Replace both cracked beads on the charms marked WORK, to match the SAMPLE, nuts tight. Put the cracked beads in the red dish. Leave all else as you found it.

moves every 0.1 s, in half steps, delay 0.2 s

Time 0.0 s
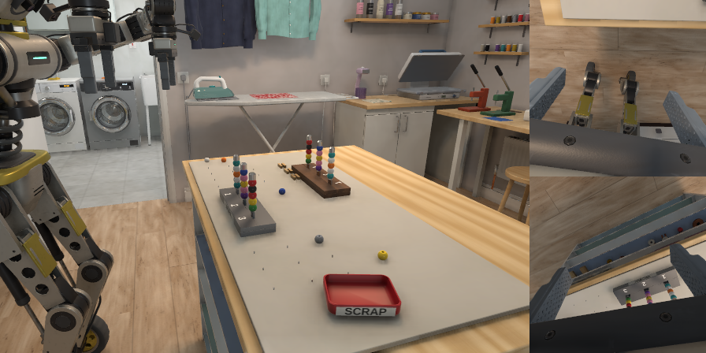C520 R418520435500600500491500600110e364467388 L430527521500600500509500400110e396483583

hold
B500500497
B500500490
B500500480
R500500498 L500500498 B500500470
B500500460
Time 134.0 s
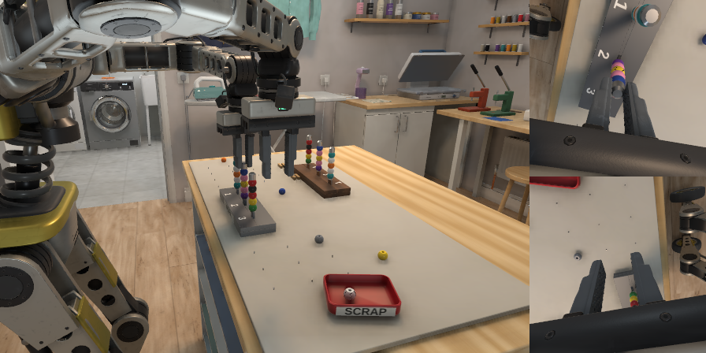C520 R505552396500600500405500470030e471486333 L487566453499600500585500553015e449506514

L500502500500378500500e502496500
L500502500502378500500
L500502500502380500500
L500502502502380500500
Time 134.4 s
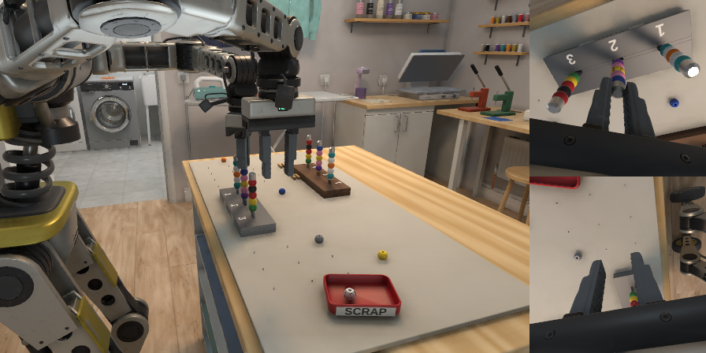C520 R505552396500600500405500470030e471486333 L487566453500600500512501599015e449505514

L500502502500380500500
L500502502500378500500
L500502500502378500500
L500502500502380500500
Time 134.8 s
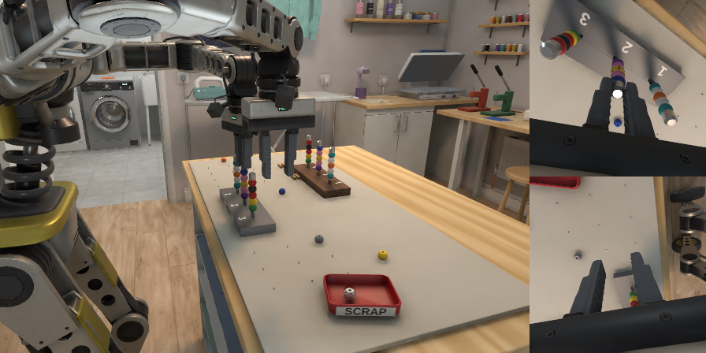C520 R505552396500600500405500470030e471486333 L487566453500600499430500572015e449505514

L500502500500380500500
L500502502500388500510e500492498
L500502502500428502500
hold
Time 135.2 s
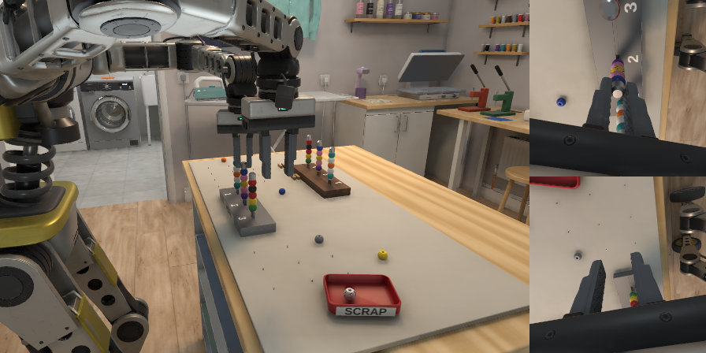C520 R505552396500600500405500470030e471486333 L487566453500600500400500491015e449505514

L500498498500496500500
L500498498
hold
hold
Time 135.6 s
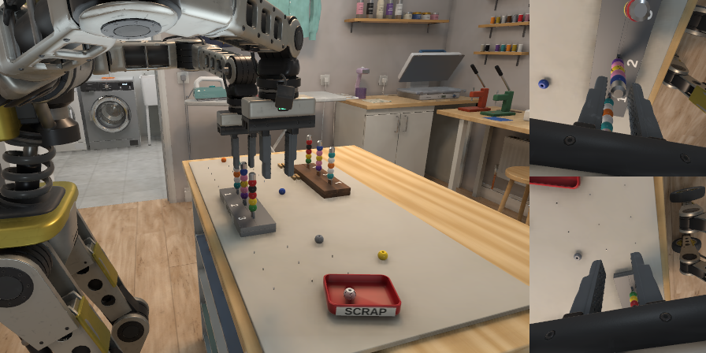C520 R505552396500600500405500470030e471486333 L487567453500600500405500470025e449504514

L500500500500550500500
L500500500500598500500
L500500500500618500500
L500500500500620500500
L500500500500622500500
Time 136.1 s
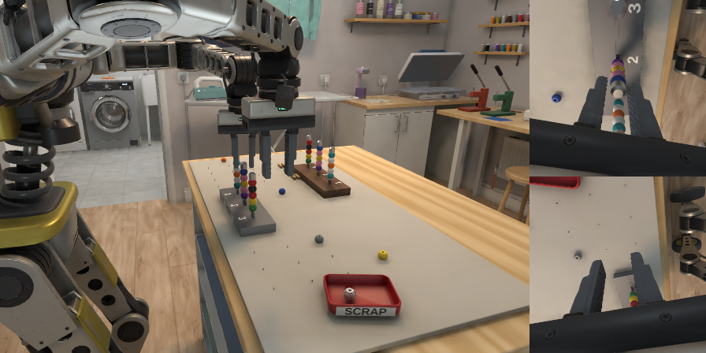C520 R505552396500600500405500470030e471486333 L487567453500600500400500505025e449504514

L500500500500622500500
L500500500498622500500
L500502500498620500500
L500502502500620500500
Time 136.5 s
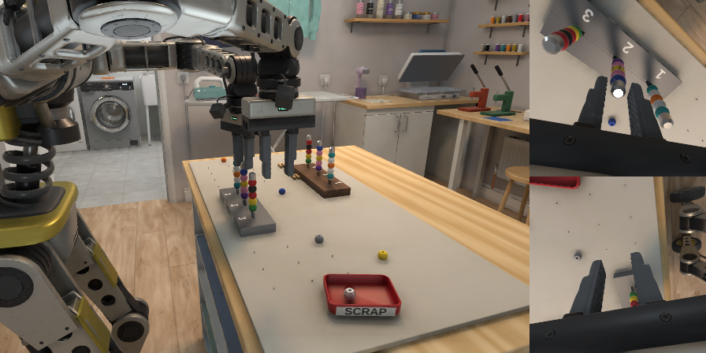C520 R505552396500600500405500470030e471486333 L487566453500600500441500581025e449505514

L500500500500620500500
L500500500500622500500
L500500500500622500500
L500500500500620500500
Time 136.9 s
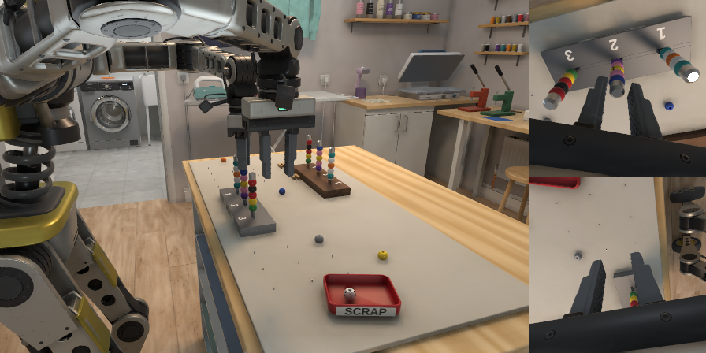C520 R505552396500600500405500470030e471486333 L487567453500600500526500597025e449505514

L500500500498620500500
L500500500498620500500
L500500500500620500500
L500500500500622500500
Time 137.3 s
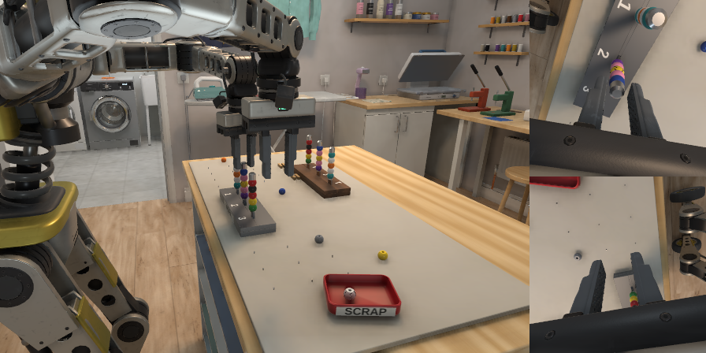C520 R505552396500600500405500470030e471486333 L487567453500600500591500541025e449506514

L500500498500622500500
L500500500500620500500
L500500500500620500500
L500500500500620500500
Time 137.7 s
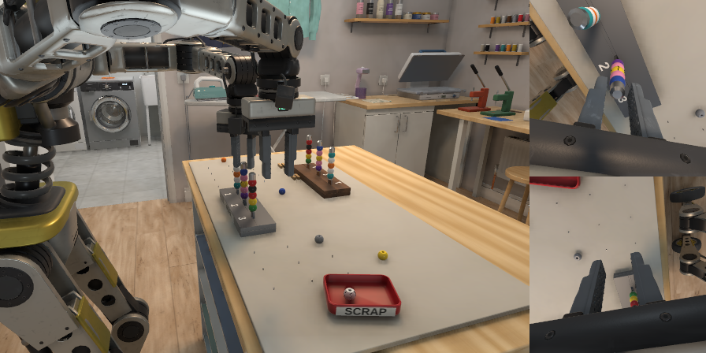C520 R505552396500600500405500470030e471486333 L487567453500600500589500454025e449506514

L500500500500622500500e502492500
L500500500500622500500
L500498500500620500500
L500500500500620502500
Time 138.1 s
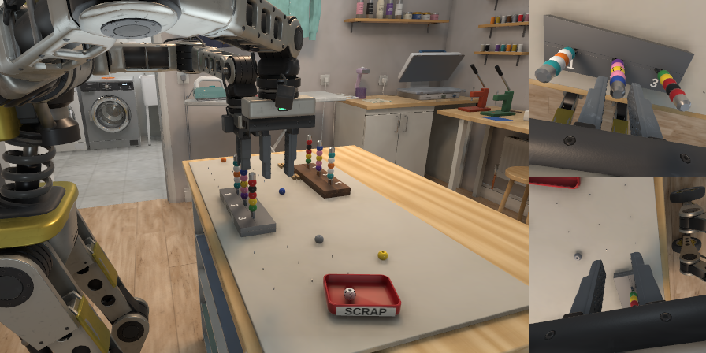C520 R505552396500600500405500470030e471486333 L487567453500600500520500402025e449506514

L500500500500612502475
L500500500500572500500
L500500500
L500500500500504500500
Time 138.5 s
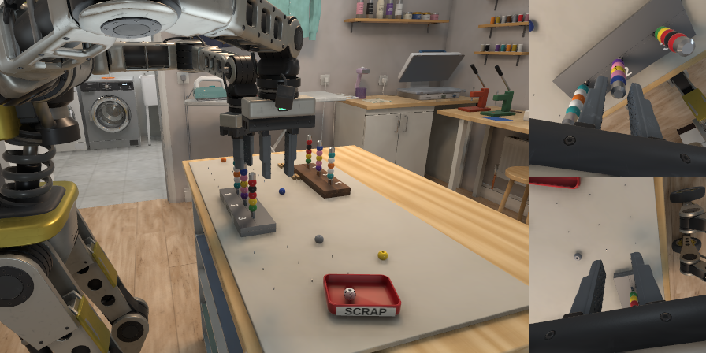C520 R505552396500600500405500470030e471486333 L487567453500600500438500421016e449505514

hold
hold
L500500500500450500500
L500500500500402500500
L500500500500382500500
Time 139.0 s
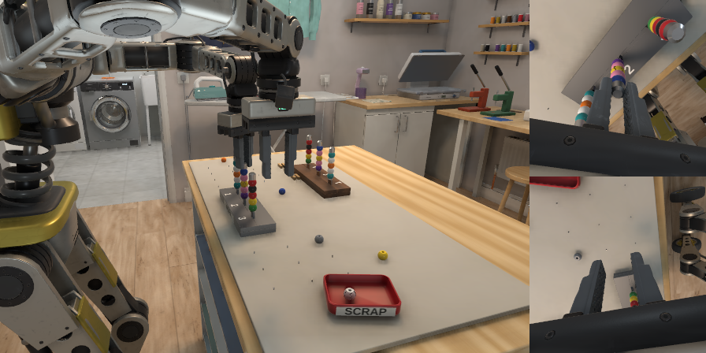C520 R505552396500600500405500470030e471486333 L487567453500600500429500429015e449506514

L500500500500380500500
L500500500500378500500
L500500500500378500500
L500500500500378500500
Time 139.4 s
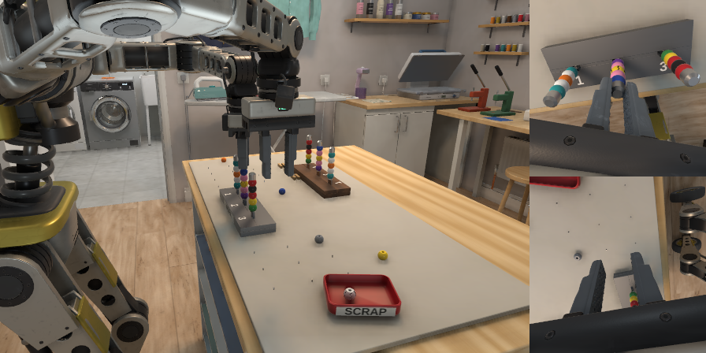C520 R505552396500600500405500470030e471486333 L487567453500600500501500400015e449506514

L500500500500380500500
L500500500500380500500
L500500500502380500500
L500500500502378500500e502492500
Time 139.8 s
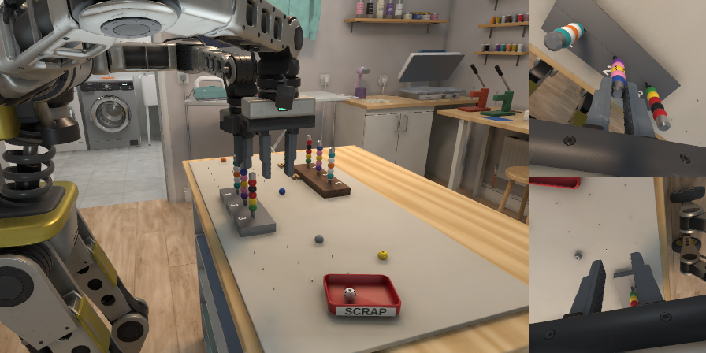C520 R505552396500600500405500470030e471486333 L487567453500600500579500438015e449506514

L500500500500378500500
L500500502500380500500
L500502502502380500500
L500502500502380500500
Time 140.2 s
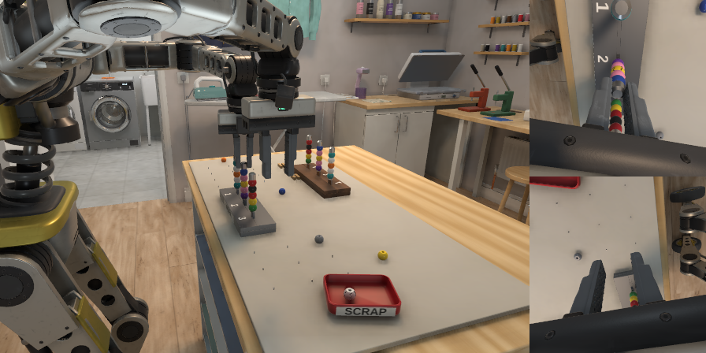C520 R505552396500600500405500470030e471486333 L487566453500600500597500523015e449505514

L500502500502378500500
L500502500500378500500
L500502500500380500500
L500502500502380500500
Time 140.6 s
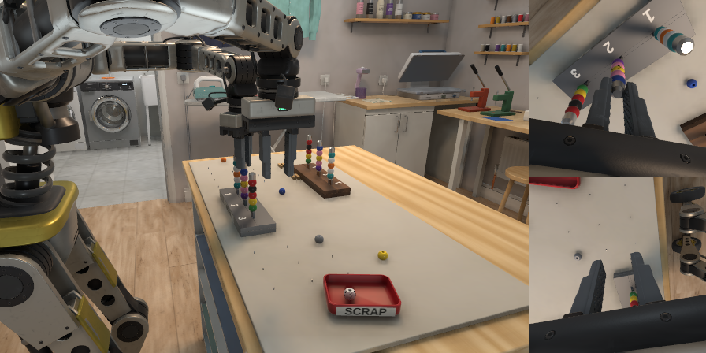C520 R505552396500600500405500470030e471486333 L487566453500600500544500590015e449505514

L500502500502380500500
L500502500500378500500
L500502502500378500500e502494500
L500502500500380500500
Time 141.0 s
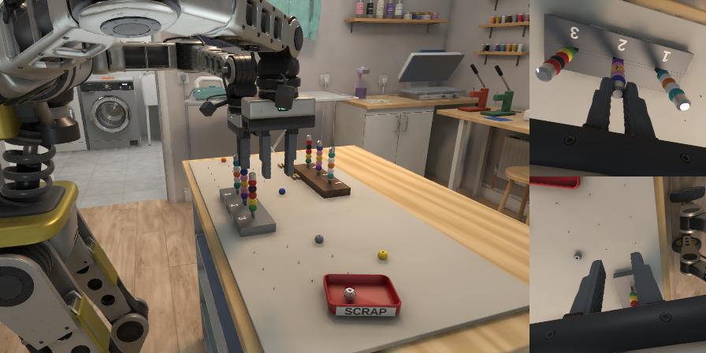C520 R505552396500600500405500470030e471486333 L487566453500600500458500591015e449505514

L500502500500380500500
L500502500500380500500
L500502500500388502510
L500502500500428502500
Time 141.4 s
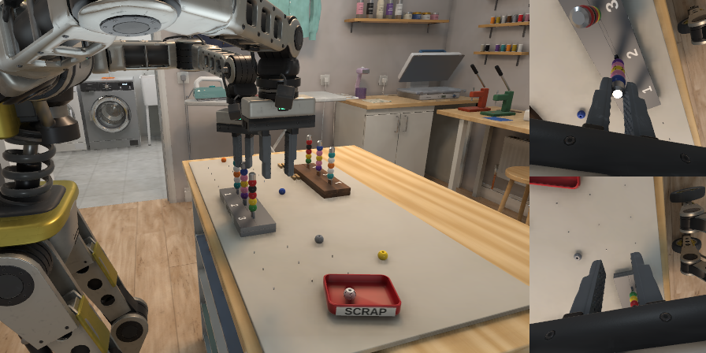C520 R505552396500600500405500470030e471486333 L487566453500600500403500524015e449505514

L500502500500472500500
hold
hold
hold
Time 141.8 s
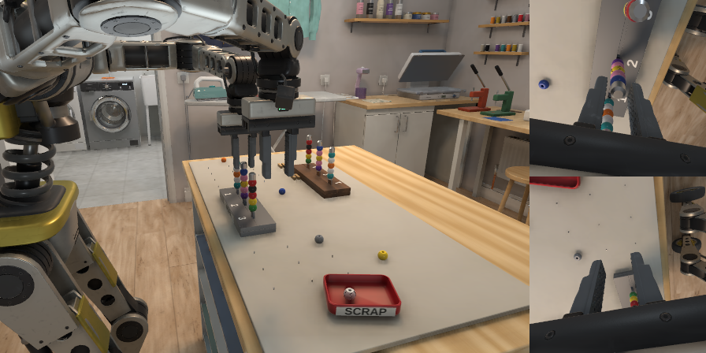C520 R505552396500600500405500470030e471486333 L487567453500600500405500470025e449505514

L500498500500550500500
L500498500500600500500
L500500500500620500500
L500500500500620500500
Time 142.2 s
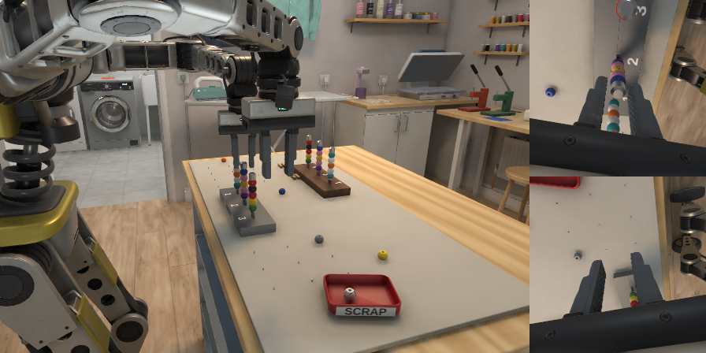C520 R505552396500600500405500470030e471486333 L487567453500600500400500494025e449505514

L500500500500620500500
L500500500500620500500
L500500500498622500500
L502500500498622500500
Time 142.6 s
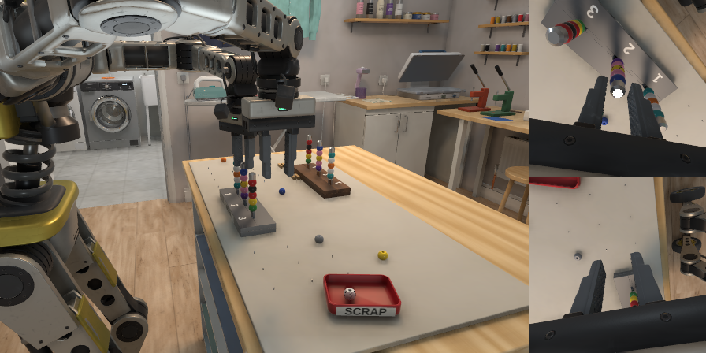C520 R505552396500600500405500470030e471486333 L487567453500600500432500574025e449505514

L502500500500620500500
L500500498500620500500
L500500500500622500500
L500500500500622500500
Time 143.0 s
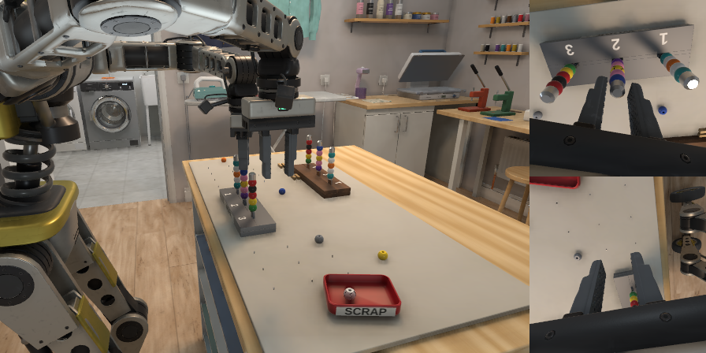C520 R505552396500600500405500470030e471486333 L488567453500600500515500599025e449506514

L500500500498620500500
L500500500498620500500
L500500500500620500500
L500500500500620500500
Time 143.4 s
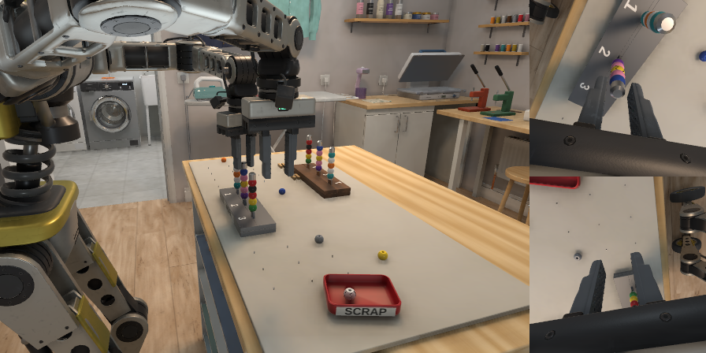C520 R505552396500600500405500470030e471486333 L487567453499600500586500550025e449506514

L500500500500622500500
L500500500498622500500
L500500500498620500500
L500500500500620500500
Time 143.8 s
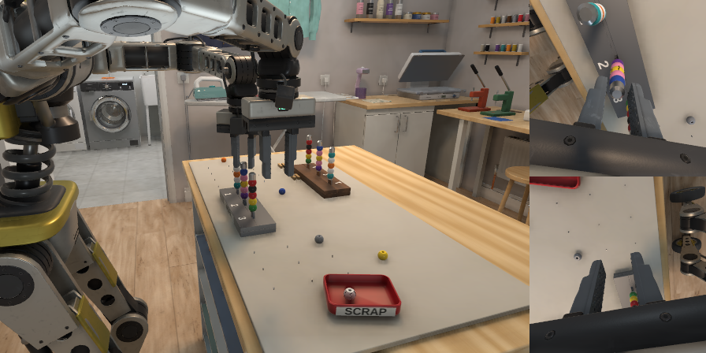C520 R505552396500600500405500470030e471486333 L487567453500600500593500464025e449506514

L500500500500620500500
L500500500500622500500
L500500500500622500500
L500500500500620500500
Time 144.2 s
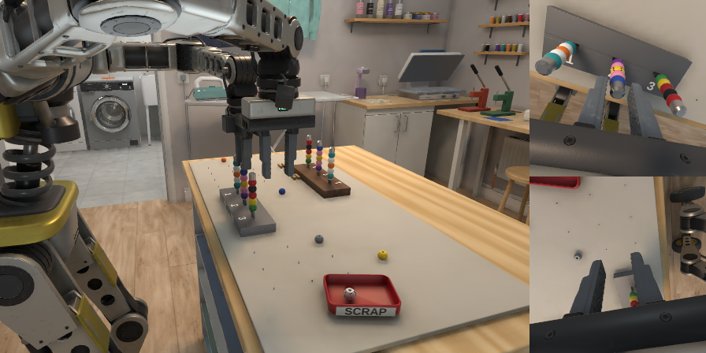C520 R505552396500600500405500470030e471486333 L487567453500600500531500405025e449506514

L500500500500620500500
L500500500500612500475
L500500500500572500500
hold
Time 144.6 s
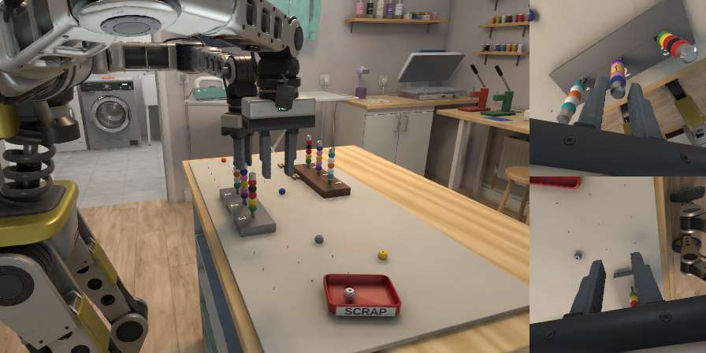C520 R505552396500600500405500470030e471486333 L487567453500600500446500416025e449506514

L500500500500504500500
hold
hold
hold
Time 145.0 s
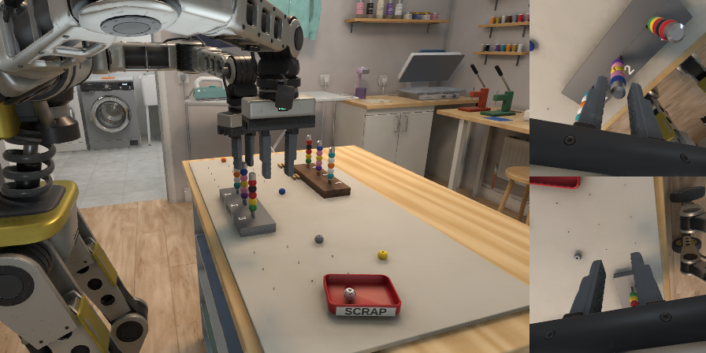C520 R505552396500600500405500470030e471486333 L487567453500600500429500429015e449506514

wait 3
L500500500500450500500
L500500500500402500500
L500500500500382500500e502494500
L500500500500380500500
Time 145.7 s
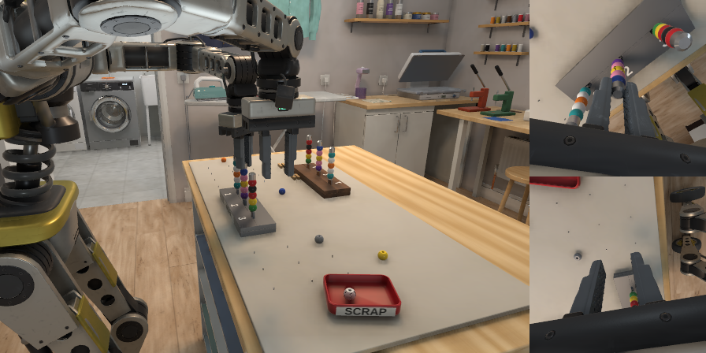C520 R505552396500600500405500470030e471486333 L487567453500600500449500414015e449506514

L500500500500378500500
L500500500500378500500
L500500500500380500500
L500500500500380500500
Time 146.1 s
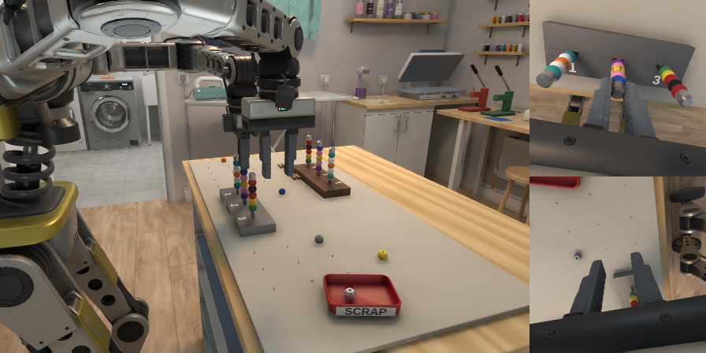C520 R505552396500600500405500470030e471486333 L487567453500600500534500406015e449505514

L500500500500378500500
L500500500500378500500
L500500500500380500500
L500500500502380500500
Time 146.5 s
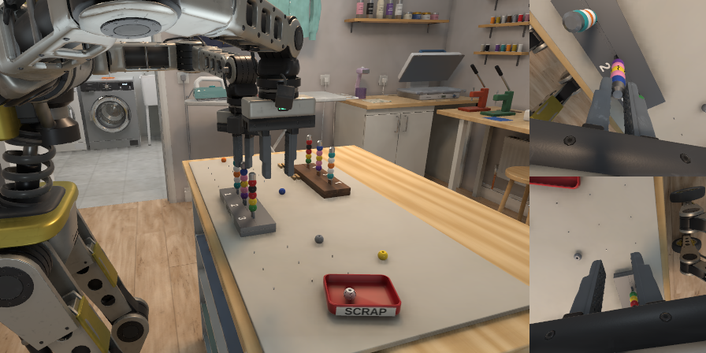C520 R505552396500600500405500470030e471486333 L487567453499600500595501468015e449506514

L500500500502380500500
L500500500502380500500
L500500500500378500500
L500500502500378500500
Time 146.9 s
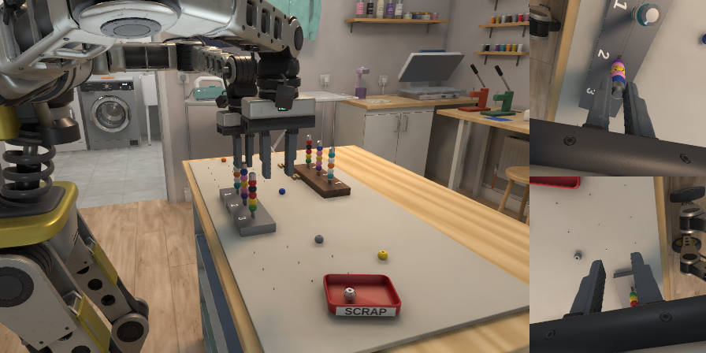C520 R505552396500600500405500470030e471486333 L487567453499600500585500553015e449506514

L500500500502380500500e502494500
L500500500502380500500
R500500500 L500500500500378500500
L500502500500378500500
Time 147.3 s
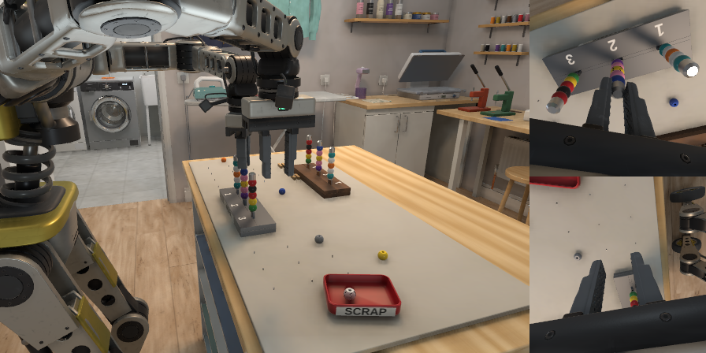C520 R505552396500600500405500470030e471486333 L487566453500600500512500599015e449506514

L500500500500380500500
L500500500502380500500
L500500500500380500500
L500500500500380500500
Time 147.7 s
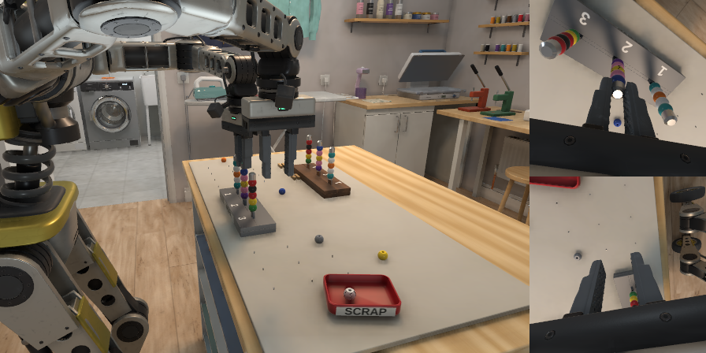C520 R505552396500600500405500470030e471486333 L487566453500600500430500572015e449505514

L500500500500378500500e502494500
L500500500500386500500
L500500500500428500500
L500502500
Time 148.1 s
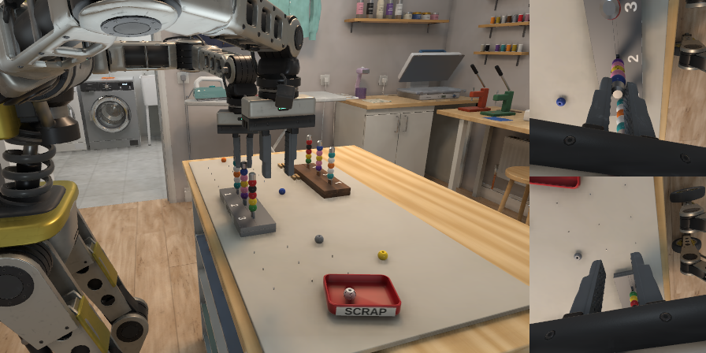C520 R505552396500600500405500470030e471486333 L487566453500600500400500491015e449505514

hold
hold
L500494500
L500488500
L500490500
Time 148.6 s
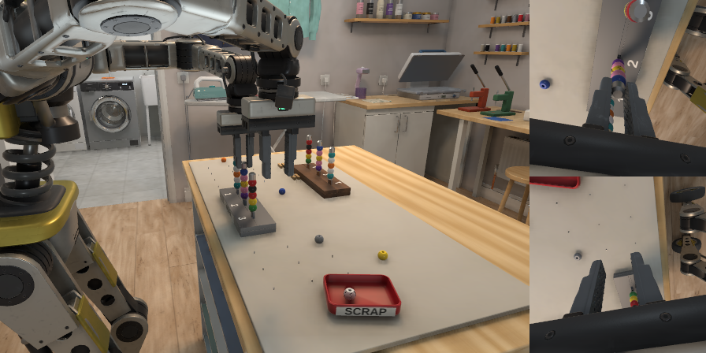C520 R505552396500600500405500470030e471486333 L488567453500600500404500471015e449505514

hold
hold
L509482502500504500500
L522470505500508500500
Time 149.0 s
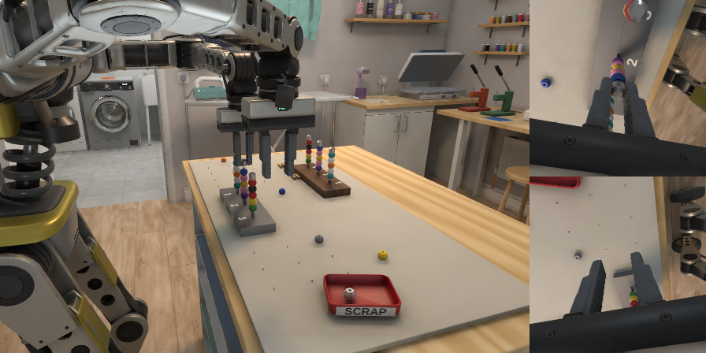C520 R505552396500600500405500470030e471486333 L487565453500600500404500471015e449504514

L546496511500512500500
L566536519500514500500
L575562521500516500500
L570572518500518500500
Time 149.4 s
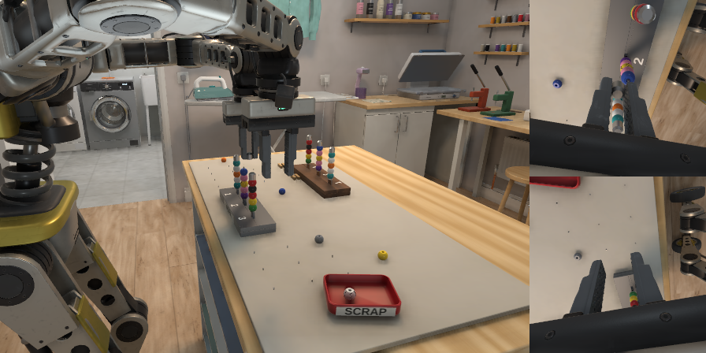C520 R505552396500600500405500470030e471486333 L492562454500600500403500476015e450503512

L555584513501518498500
L538590511501516498500
L520582507500514498500
L507566502500510498500
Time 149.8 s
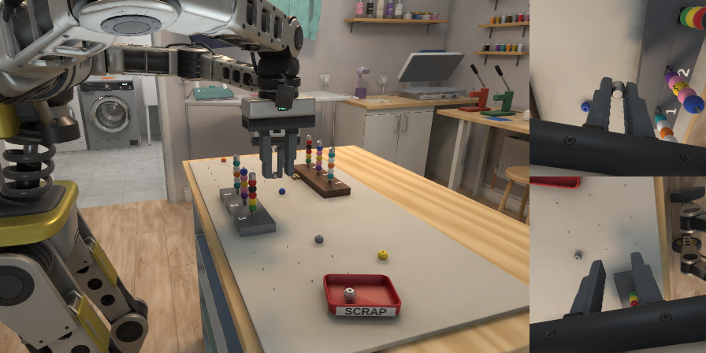C520 R505552396500600500405500470030e471486333 L507577458499600500401499488015e452511504

L502546500500506498500
L500532498
L500524500
L500518500500500500515
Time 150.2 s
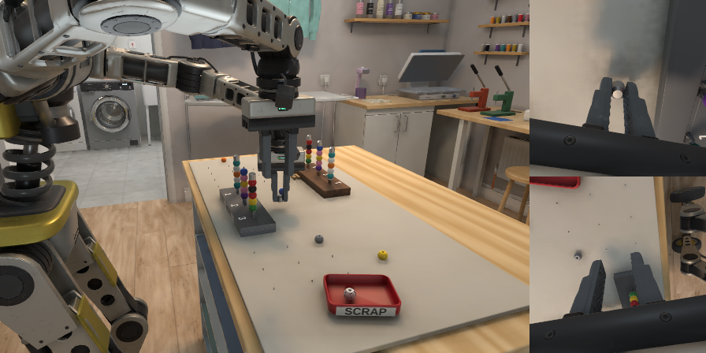C520 R505552396500600500405500470030e471486333 L509591459500600500400500496015e452519500

L500510500
hold
hold
hold
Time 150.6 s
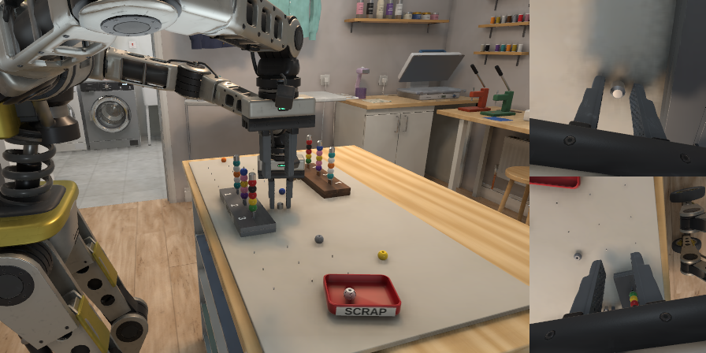C520 R505552396500600500405500470030e471486333 L509595459500600500400500496030e452521499

hold
L500476500
L500450500500502500500
L500426502500508500500
L498414500500514500500
L493404498500518500500
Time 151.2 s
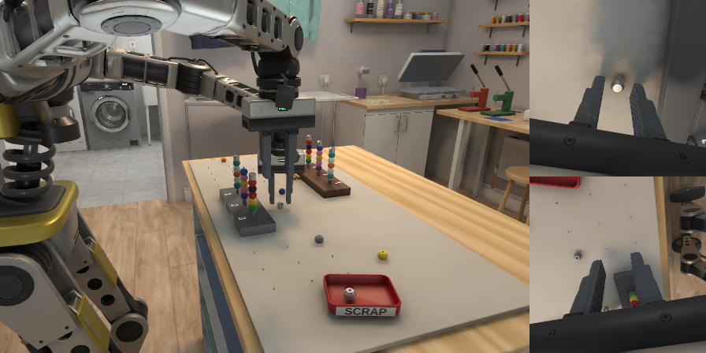C520 R505552396500600500405500470030e471486333 L509590459500600500400500497030e452519500

L482402494500520502500
L456414488500522502500
L432432482500524500500
L419452479500522500500
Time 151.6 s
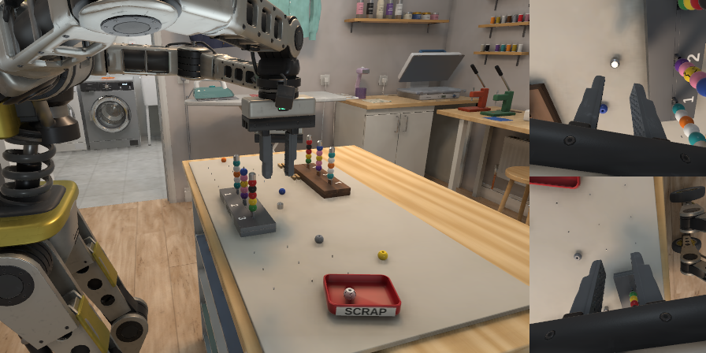C520 R505552396500600500405500470030e471486333 L507571458500600500400500509030e452508505

L419472479500520502500
L440500484500516502500
L467522492500512502500
L487522497499506502500
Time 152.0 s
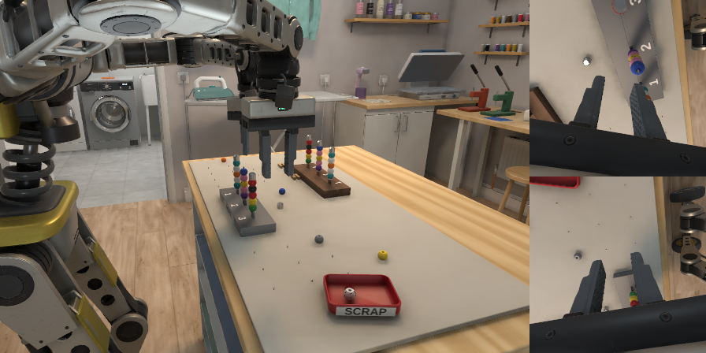C520 R505552396500600500405500470030e471486333 L492559454500600500403500525030e450502513

hold
hold
hold
L500520500
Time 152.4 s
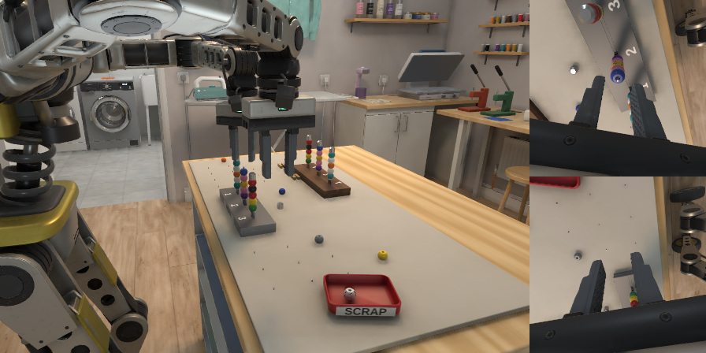C520 R505552396500600500405500470030e471486333 L487562453500600500405500531030e449503514

L500542500
L500550500
L500544498
L500536500
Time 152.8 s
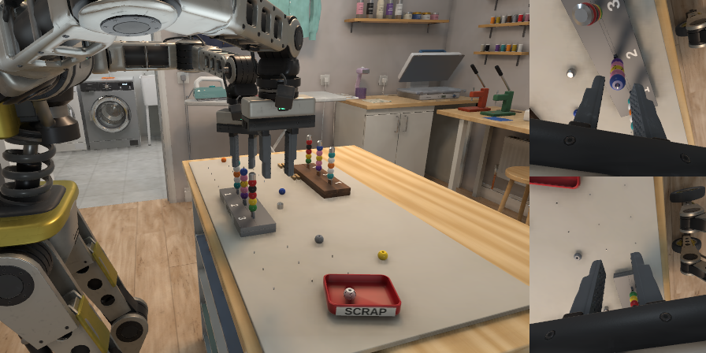C520 R505552396500600500405500470030e471486333 L487568453499600500405499530030e449505514

L500526500
L500512500
L500504500
hold
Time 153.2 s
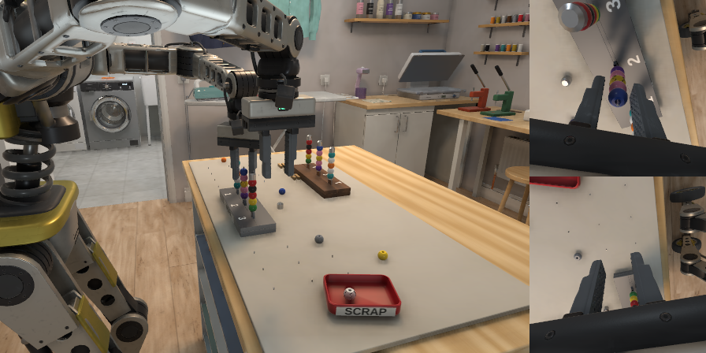C520 R505552396500600500405500470030e471486333 L487575453499600500405499530030e449509513

L500500500500500500470
hold
hold
hold
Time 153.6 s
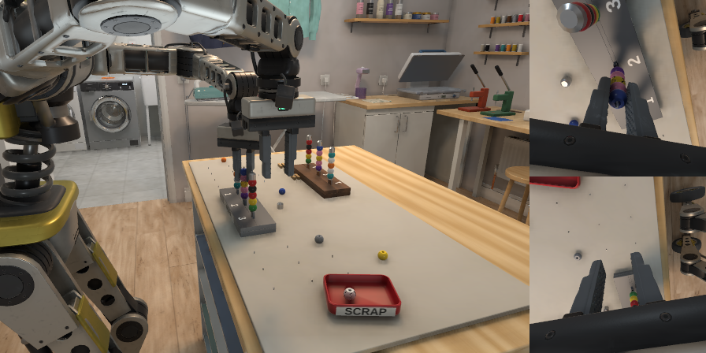C520 R505552396500600500405500470030e471486333 L487575453499600500405500530018e449510513

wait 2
L500488500
L500474500
L500460500
L500454500
